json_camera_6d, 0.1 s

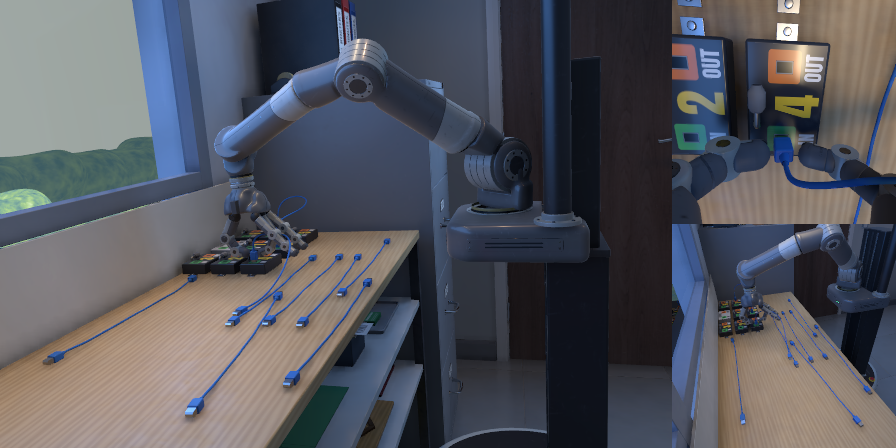R -208 80 1419, 14 98 17, 95 -7 -32, 23, tips 0 -24 157, 30 124 157, 0 22 160, -30 123 159. Base. Camera 378, -9 -98 -19
{"arm": {"position": [-0.208, 0.080, 1.419], "rotation": [0.296, -0.208, 0.932, 0.946, -0.074, -0.317], "gripper": 0.023, "thumb": [0.000, -0.024, 0.157], "index": [0.030, 0.124, 0.157], "middle": [0.000, 0.022, 0.160], "ring": [-0.030, 0.123, 0.159]}, "base": [0.000, 0.000, 0.000]}

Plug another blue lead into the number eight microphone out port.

{"arm": {"position": [-0.208, 0.081, 1.419], "rotation": [0.295, -0.208, 0.932, 0.946, -0.075, -0.316], "gripper": 0.015, "thumb": [0.000, -0.020, 0.157], "index": [0.030, 0.124, 0.158], "middle": [0.000, 0.017, 0.160], "ring": [-0.030, 0.125, 0.157]}, "base": [0.000, 0.000, 0.000]}
